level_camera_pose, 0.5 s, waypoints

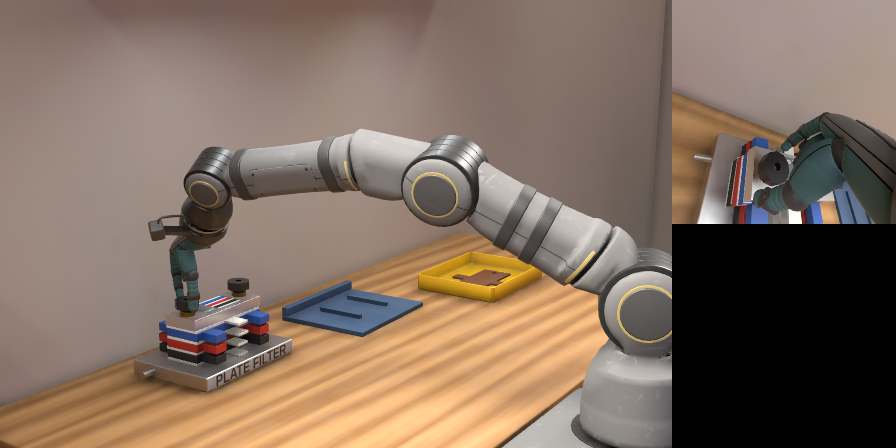R -212 420 1403, 0 100 0, -41 0 91, 34, tips 13 7 105, 13 72 106, 5 36 62. Base. Camera 1337, 0 22 98, 100 0 0
R447605601500600500459500591034t500500500i500500500m500500500 B500500500

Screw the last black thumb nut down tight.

R456592595500600499445501583042t500495500i500504500
